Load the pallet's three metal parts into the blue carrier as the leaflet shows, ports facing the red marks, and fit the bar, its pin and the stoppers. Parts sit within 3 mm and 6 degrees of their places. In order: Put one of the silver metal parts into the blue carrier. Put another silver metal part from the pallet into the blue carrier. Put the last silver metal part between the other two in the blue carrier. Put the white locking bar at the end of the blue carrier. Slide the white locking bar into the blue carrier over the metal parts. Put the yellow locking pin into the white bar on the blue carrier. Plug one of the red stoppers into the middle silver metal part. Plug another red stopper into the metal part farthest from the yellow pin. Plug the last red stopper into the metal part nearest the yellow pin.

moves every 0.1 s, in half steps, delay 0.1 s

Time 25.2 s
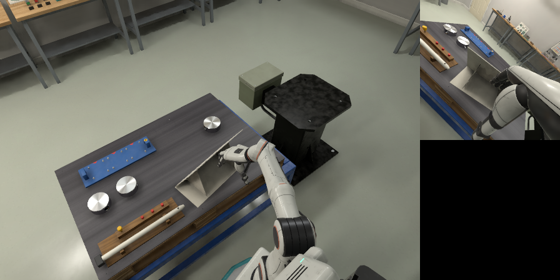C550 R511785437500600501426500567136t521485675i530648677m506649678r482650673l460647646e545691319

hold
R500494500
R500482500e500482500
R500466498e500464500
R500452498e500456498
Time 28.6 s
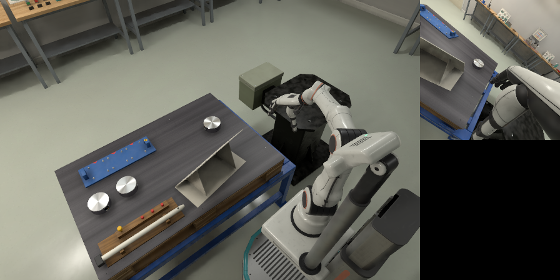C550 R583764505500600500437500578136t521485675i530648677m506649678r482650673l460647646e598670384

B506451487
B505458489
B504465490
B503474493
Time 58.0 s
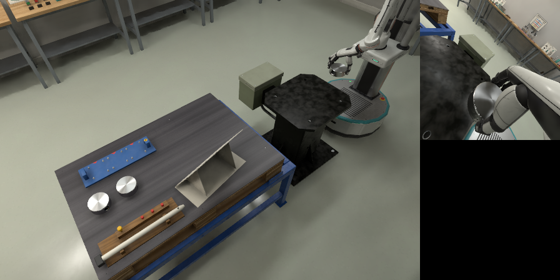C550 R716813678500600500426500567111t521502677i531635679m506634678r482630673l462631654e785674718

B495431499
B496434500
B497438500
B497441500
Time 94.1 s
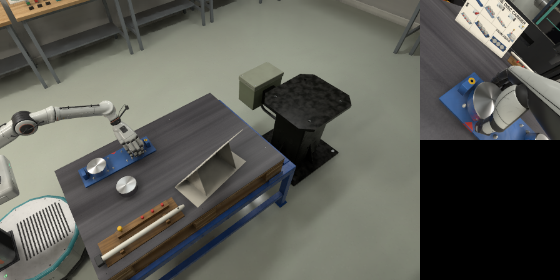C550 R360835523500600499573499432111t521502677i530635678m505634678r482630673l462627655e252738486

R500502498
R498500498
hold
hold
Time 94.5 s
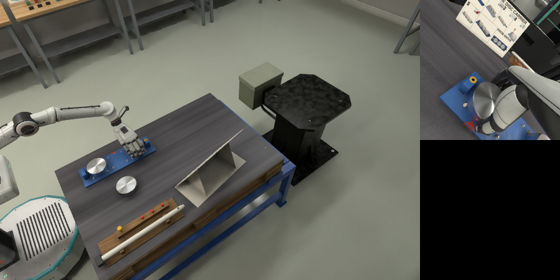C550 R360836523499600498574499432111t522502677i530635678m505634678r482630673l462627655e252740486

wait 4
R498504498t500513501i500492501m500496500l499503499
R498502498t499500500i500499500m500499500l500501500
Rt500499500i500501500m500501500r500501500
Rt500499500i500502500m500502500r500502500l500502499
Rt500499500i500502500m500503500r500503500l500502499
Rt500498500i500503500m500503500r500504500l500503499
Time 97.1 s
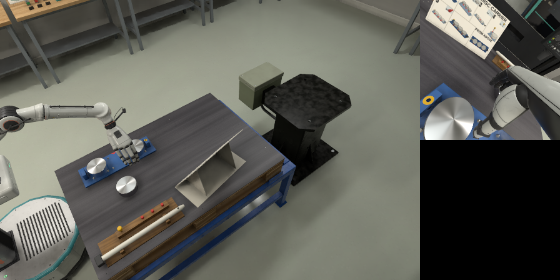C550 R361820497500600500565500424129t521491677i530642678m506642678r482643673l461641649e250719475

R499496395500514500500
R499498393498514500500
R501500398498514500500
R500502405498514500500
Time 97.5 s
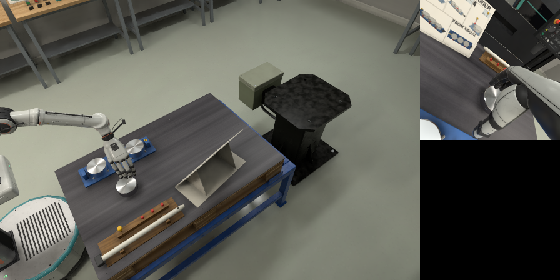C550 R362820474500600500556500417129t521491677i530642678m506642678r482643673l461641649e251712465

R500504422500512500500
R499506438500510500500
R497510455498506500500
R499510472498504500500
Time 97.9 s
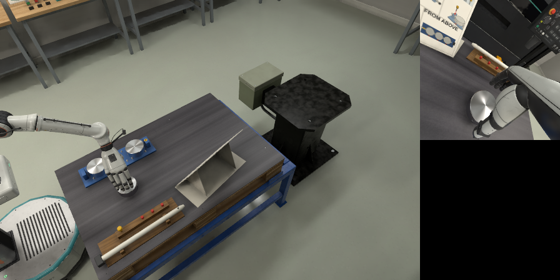C550 R362822458500600501549501413129t521491677i530642678m506642678r482643673l461641649e252710458

R499506486
hold
hold
hold
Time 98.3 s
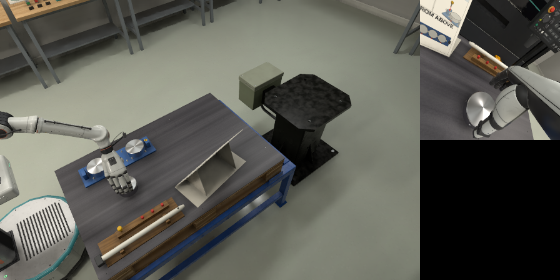C550 R362823455500600500548500412129t521491677i530642678m506642678r482643673l461641649e253711457

hold
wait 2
R494510499
R488526499
R486540499
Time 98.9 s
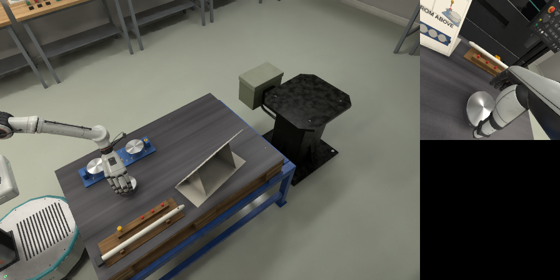C550 R362825455500600500548500412129t521491677i530642678m506642678r482643673l461641649e253711457

R488546499500500498500
R492546499
R494544499
R498536500
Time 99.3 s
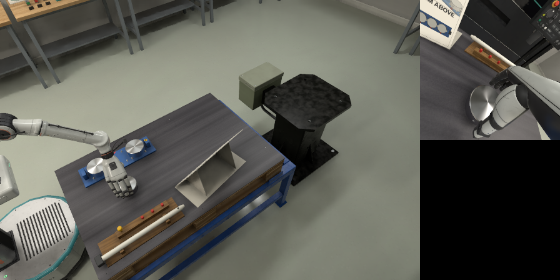C550 R360835455500600500548500412129t521491677i530642678m506642678r482643673l461641649e255714457

R498526500
R498514500
hold
hold
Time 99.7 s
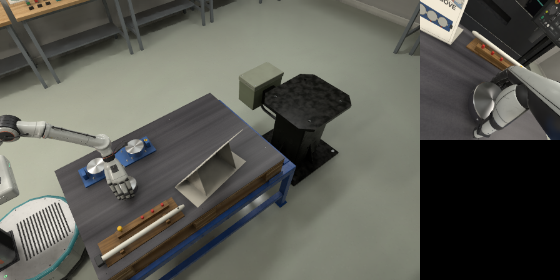C550 R360840455500600500548500412129t521491677i530642678m506642678r482643673l461641649e257718458

hold
Rt500504500i500494500m500495500r500495500l500495502
Rt500510500i500488500m500489500r500490500l500490504
Rt500510500i500488500m500488500r500489500l500495502
Rt500509499i500501500m500495500r500496500l499499501
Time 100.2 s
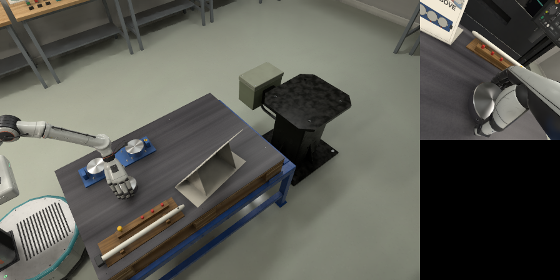C550 R360840455500600500548500412115t521498677i530635678m506635678r482635673l462629654e257718458

Rt500503501i500497501m500501500r500497500l499504499
Rt500514502i500491501m500498500
Rt501524502i500484501m500493500
Rt501525501i499484501
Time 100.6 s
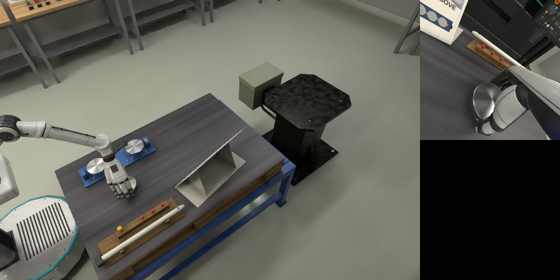C550 R360840455500600500548500412112t521501677i530634678m506635678r482631673l461631654e257718458

Rt501526500i499483501m500491499r500498500l499500500
hold
Rm500491500r500498500
Rl500502499
hold
R498490500
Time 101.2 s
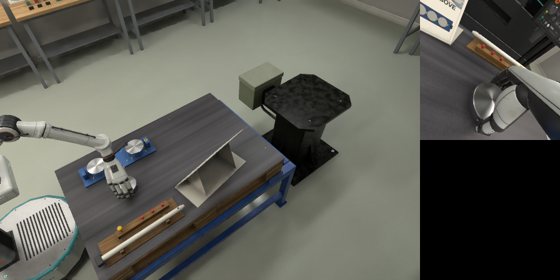C550 R360840455500600500548500412111t521502677i530634678m506634678r483629673l461628655e257718458

R498478500
R498460500
R502438500
R500418504
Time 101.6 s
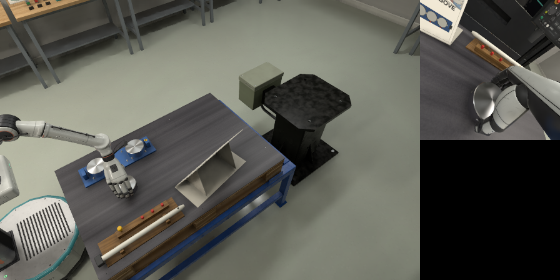C550 R359838455500600500548500412111t522502677i530634678m505634678r483629673l462627655e256716458

R495416512500498500500
R486424523500494500500
R478436538500492500500
R468450555498490500500
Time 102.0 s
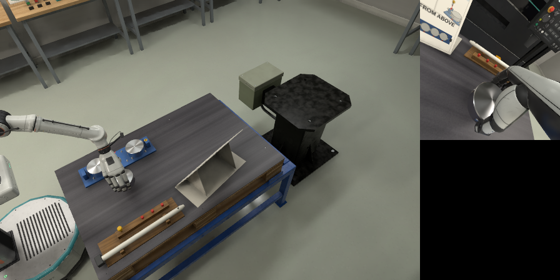C550 R358823458501600500550500414111t522502677i530634678m505634678r483629673l462627655e250707457

R460466572498488502500
R453480581500486502500
R450488587500482500500
R450490589500482500500
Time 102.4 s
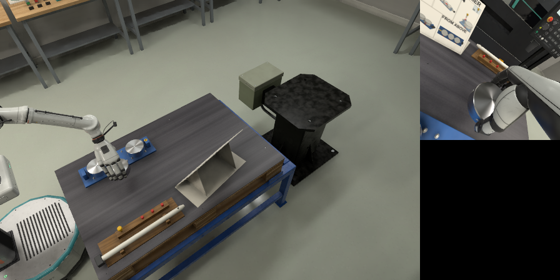C550 R350816472501600499558499418111t522502677i530634678m505634678r483629673l462627655e243701462

R450492591502484502500
R453494585502484502500
R458500574500486502500
R466506559500488502500
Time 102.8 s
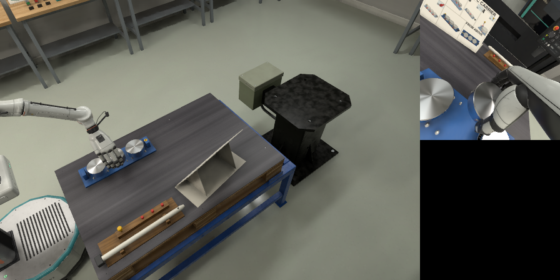C550 R339816492501600499568499427111t522502677i530634678m505634678r483629673l462627655e236698469

R473508545502490500500
R483510528
R490510515502498500500
R495508506
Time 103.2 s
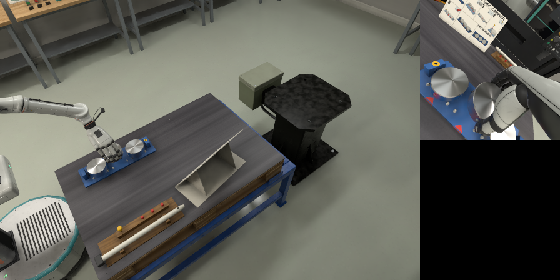C550 R333820503501600499573499432111t522502677i530634678m505634678r483629673l462627655e234698473

hold
hold
R500490498
hold
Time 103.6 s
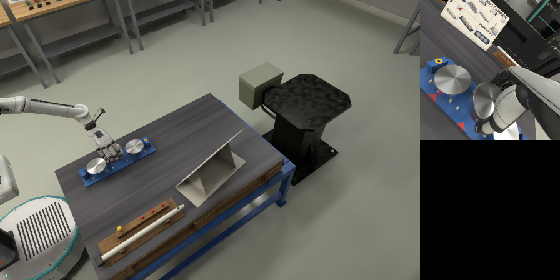C550 R333822504501600499573499432111t522502677i530634678m505634678r483629673l462627655e235699474

hold
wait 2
R502498502500498502500
R506508505t499526500
R507518507498498502500
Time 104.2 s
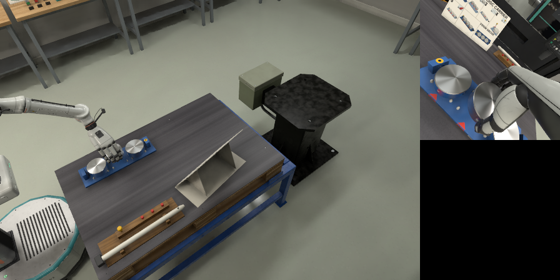C550 R333823504500600500574500432111t522502677i530634678m505634678r483629673l462627655e235699474

R505526507
R504526504
R500526500
R500520498
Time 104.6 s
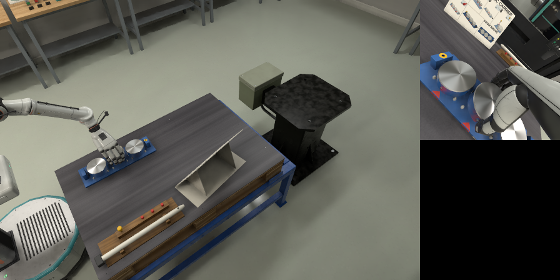C550 R335831505499600498574500433111t521502677i530634678m505634678r483629673l462627655e239705477

R498516498
R498510498
R498510500
R498506500t501526501m501491500
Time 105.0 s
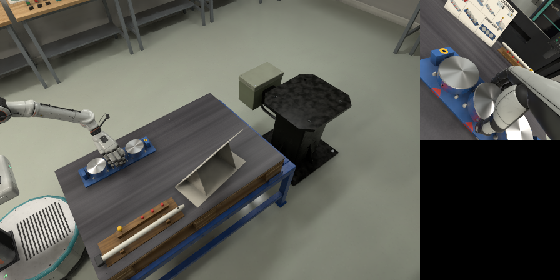C550 R334835505499600499574500433111t520502677i530634678m505634678r483629673l462627655e240707478

R500502500
hold
R498498498
hold
hold
hold
Rt503526500
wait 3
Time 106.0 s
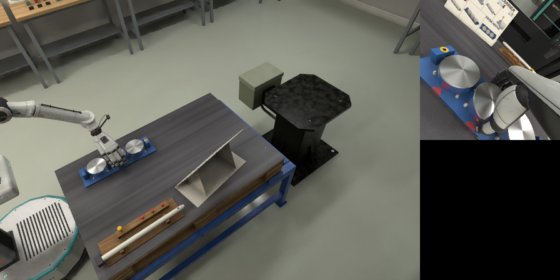C550 R335837505499600499574500433111t521501677i530634678m506634678r483629673l462627655e241708478

R498502498t502519501i499487501m500493500l499503499
Rt500507501i500496501m500498500l500501500
R498500498t500499500i500501500m500501500r500501500
Rt500499500i500501500m500502500r500502500
Rt500499500i500502500m500502500r500503500l500502499
Rt500498500i500502500m500502500r500503500l500503499
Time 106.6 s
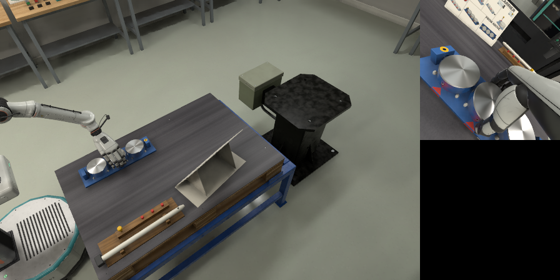C550 R335837505499600499574500433115t521499677i530636678m506635678r482630673l462627655e241708478

R500498500t500495500i500506500m500505500r500507500l500507497
Rt500493500m500506500r500511500l499511495
Rl499510495
R498496498l499509496
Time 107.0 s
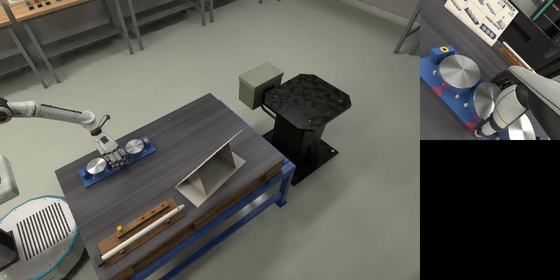C550 R335837505499600499574500433128t521492677i530642678m506641678r482640673l462633653e241708478

R498486498r500502500l499508496
R498472498l499506497
R500452500
R500436500
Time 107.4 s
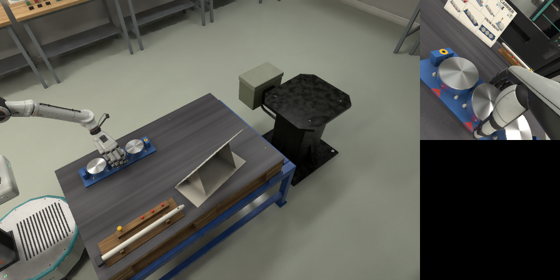C550 R335831505499600499574500433130t521491677i530642678m506642678r482643673l462638650e239705477

R500434500
R498442498
R498466498
hold
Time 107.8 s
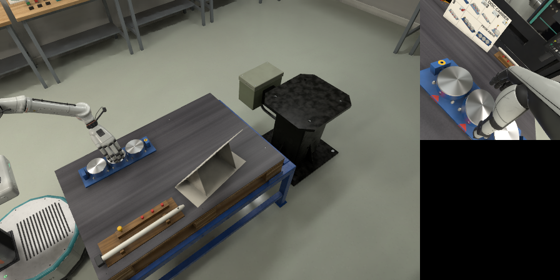C550 R335820505499600499574500433130t521491677i530642678m506642678r482643673l462638650e236700475

R500500500
hold
hold
B499495500
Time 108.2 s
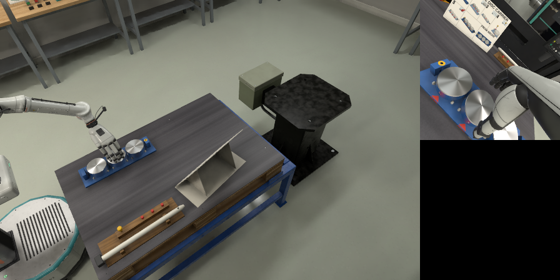C550 R335820505499600498574500433130t521491677i530642678m506642678r482643673l462638650e235700474

B497487500
B495477500
B494468500
B492460499
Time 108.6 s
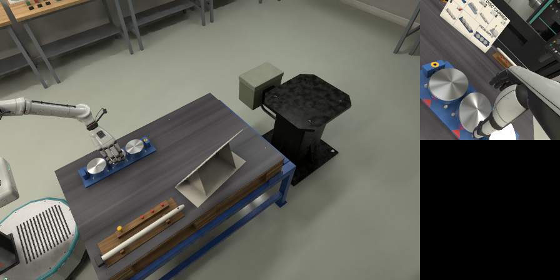C550 R337820499499600498574499433130t521491677i530642678m506642678r482643673l462638650e238700470

B490453499
B489446499
B488441499
B487437499
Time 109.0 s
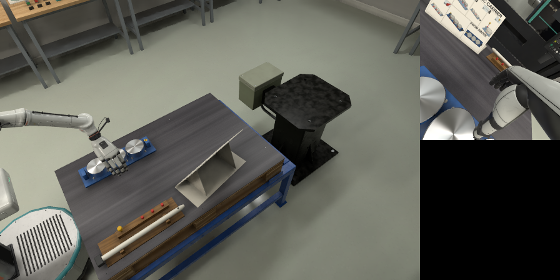C550 R347820478499600498574499433130t521491677i530642678m506642678r482643673l462638650e246700451

B487435499
B487433499
B486433499
B486434499
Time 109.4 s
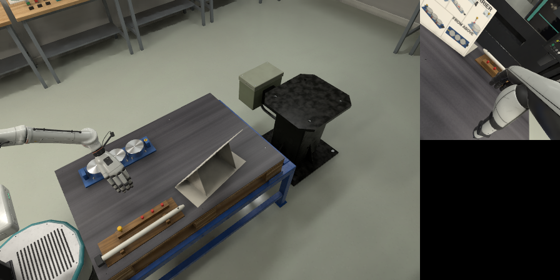C550 R360820451499600498574500433130t521491677i530642678m506642678r482643673l462638650e259700424

B487437499
B488441499
R498498500 B489445499
B490451499
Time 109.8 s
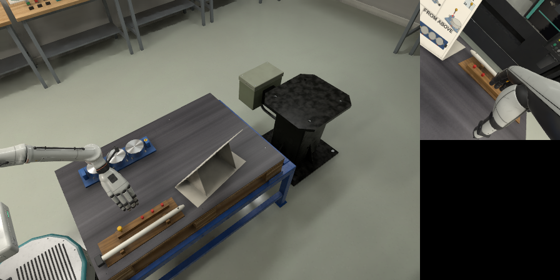C550 R371820425499600499574500432130t521491677i530642678m506642678r482643673l462638650e270700398

B492459499
B493467500
B495476500
B497485500
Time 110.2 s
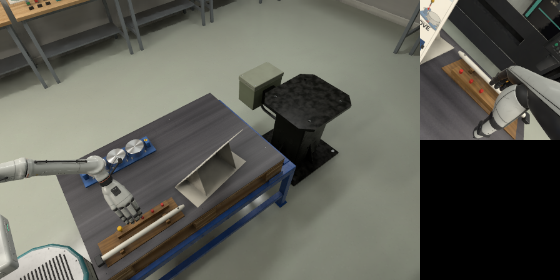C550 R378820409499600499574500432130t521491677i530642678m506642678r482643673l462638650e278700381

B499494500
hold
hold
R506498481500504500500t500505500i500494500m500495500r500496500l499493503
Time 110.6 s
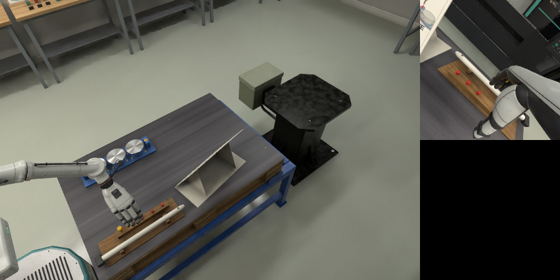C550 R379820407499600499574500432130t521491677i530642678m506642678r482643673l462638650e280700377

R516496460502508500500t500510500i500488500m500489500r500490500l499488505
R524496440502512498500t500510500i500488500m500489500r500489500l499488504
R530496431500514498500t500510500i500488500m500489500r500489500l500489501
R532498425500516498500t500510500i500487500m500488500r500489500l500489500
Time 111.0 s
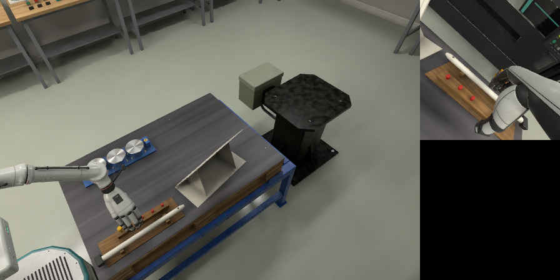C550 R384819398499600500569500427107t521501677i530629678m506631678r482632673l461624656e282700374

R532500425500516498500t500510500i500488500m500488500r500489500l500490499
R527506436500512500500t500509500i500488500m500488500r500489500l500490500
R521510452500510500500t500509500i500488500m500488500r500488500l500489500
R511514471500506498500t500509500i500488500m500488500r500488500l500495500
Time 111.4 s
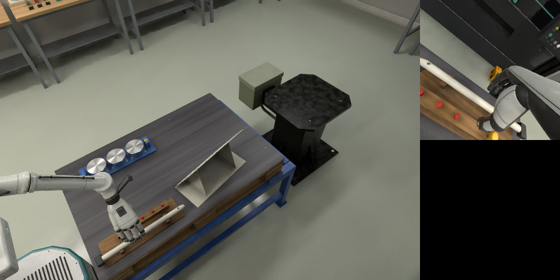C550 R391821383499600500561501421080t521513677i530613678m506616678r482618673l461610655e286701369

R504516484t500509500i500489500m500487500r500488500l500496500
R501508494498502498500t500510500i500495500m500494500r500489500
Rt500511500i500496500m500494500r500494500
Rt500502500m500498500r500496500
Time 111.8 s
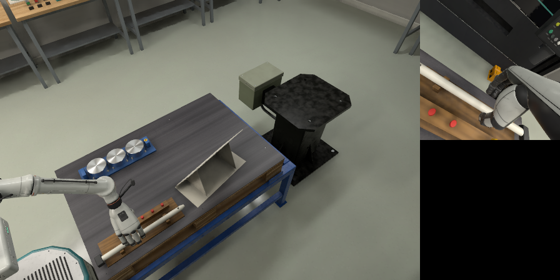C550 R392823380500600500559500419056t521525677i530602678m506603678r483603673l461604655e288703368

R498498500t501509498i500493499m500495499
Rt500504500i500499500m500499500
Rt501508499i500498500m500498500
Rt500500501i500503500m500501500
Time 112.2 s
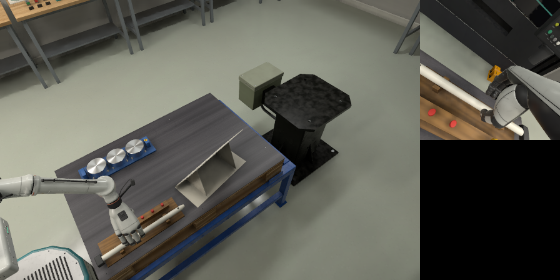C550 R392823380500600500559500419044t522533676i530598678m506599678r483601673l461604655e288703368

Rt500499500i500502500
hold
hold
R500508502
R500518502500498500500
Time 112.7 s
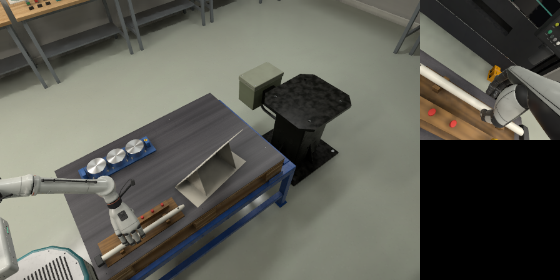C550 R392823380500600500559500419046t522533677i530600678m506600678r483601673l461604655e288703368

R500528502
R500532502
R500534504
R500530502
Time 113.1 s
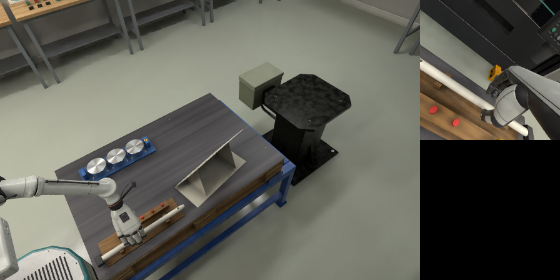C550 R392829381500600500559500420046t522533677i530600678m506600678r483601673l461604655e290706369

R500524500
R498518500
R498510500
hold
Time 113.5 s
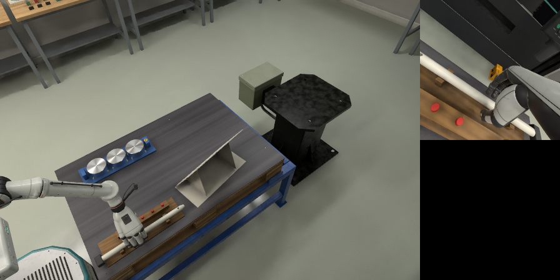C550 R392835381500600500559500420046t522533677i530600678m506600678r483601673l461604655e292710370

hold
hold
Rt500503500i500498500m500497500r500496500l500498500
Rt500505500i500496500m500495500r500494500l500495500
Rr500494500
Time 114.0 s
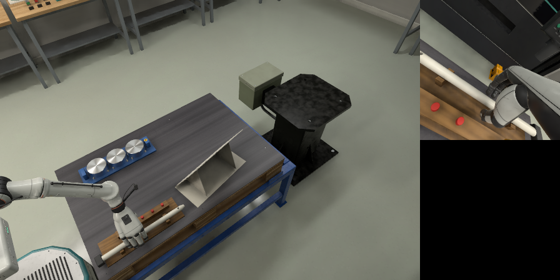C550 R392835381500600500559500420045t522533677i530599678m506599678r483600673l461604655e292710370

Rt500504500i500496500m500495500r500494500l500495500
Rt500504500i500496500m500495500r500494500l500495500
Rt500504500i500496500m500495500r500494500l500495500
Rt500504500i500496500m500495500r500494500l500494500
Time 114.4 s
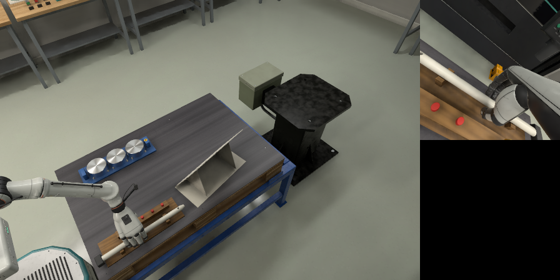C550 R392835381500600500559500420033t522539677i530594678m506593678r483592673l461597655e292710370

Rt499504500i500496500m500495500r500494500l500494500
Rt499504500i500496500m500495500r500499499l500494500
Rt500499500i500496500m500499500l500494500
Ri500496500m500501500l500494500
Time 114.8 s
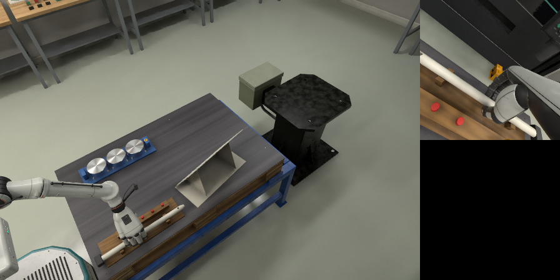C550 R392835381500600500560500420024t521543677i530589678m506587678r482586673l461590655e292710370

Ri500499500l500494500
Rt501512498i499496499m500496499l501499500
Rt502522494i499491497m500493498r500499500
Rt502529491i499487495m500491497r500498499
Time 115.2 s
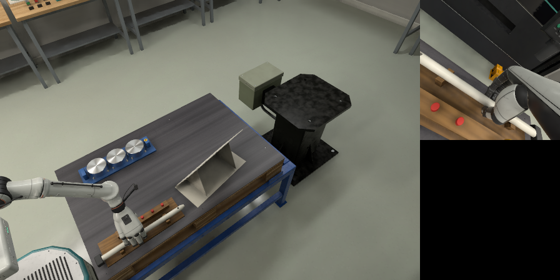C550 R392835381500600500559500420023t522543677i530587678m506587678r483587672l461583655e292710370

Ri500486495r500497499
R498498498i500485495m500490496
R498490498l500499500
R498478498
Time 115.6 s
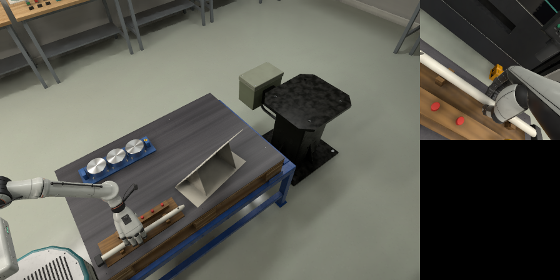C550 R392835381500600500560500420020t522546676i530587678m506587678r482587672l461585655e292710370

R498460502
R495448508
R486442517502500502500
R475446527
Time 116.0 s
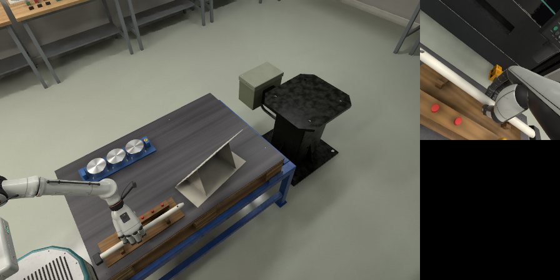C550 R392829382501600500559500420020t522545676i530587678m505587678r482586672l461584655e290706370

R463458542
R452472557502500502500
R440484568504500502500
R430494573504498504500
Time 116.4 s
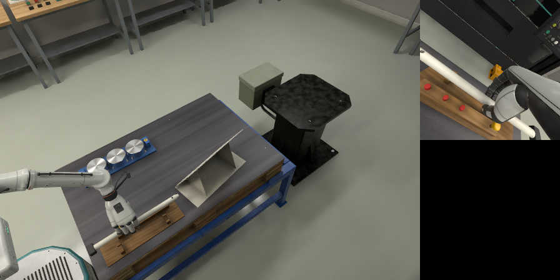C550 R384820391500600501559501420020t522546676i530587678m505587678r482586672l461584655e284700372

R424500574504498504500
R422500572
R418500570504500504500
R416500567
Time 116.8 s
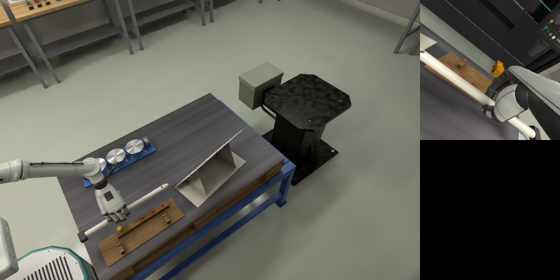C550 R368820407498600504560504420020t522546676i530587678m505587678r482586672l461584655e276697377

R413500563504500504500
R411500561
R409498557502500504500
R406500552502500504500
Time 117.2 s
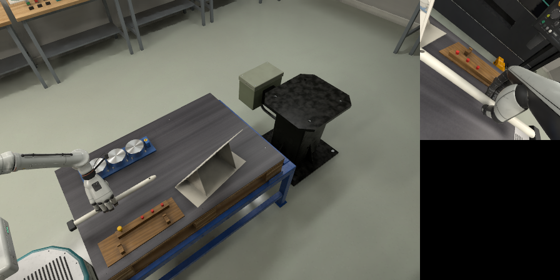C550 R349821422497600505560506420020t522546676i530587678m505587678r482586672l461584655e268694382

R405500546502500504500
R403498544502500504500
R401498540
R400498536
